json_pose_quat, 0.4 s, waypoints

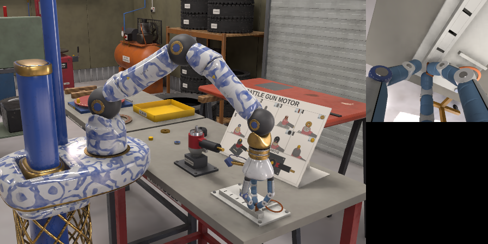R 332 -474 52, 0 0 -100, 100 1 0, 8, tips 0 -17 147, 8 4 146, -9 5 146. Base. Camera -423 -1263 637, 51 81 -30, 85 -53 0
{"arm": {"position": [0.332, -0.474, 0.052], "rotation": [0.002, 0.704, 0.710, 0.001], "gripper": 0.008, "thumb": [0.000, -0.017, 0.147], "index": [0.008, 0.004, 0.146], "middle": [-0.009, 0.005, 0.146]}, "base": [0.000, 0.000, 0.000]}

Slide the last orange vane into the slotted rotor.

{"arm": {"gripper": 0.005, "thumb": [0.000, -0.017, 0.146], "index": [0.005, 0.004, 0.146], "middle": [-0.006, 0.005, 0.146]}}
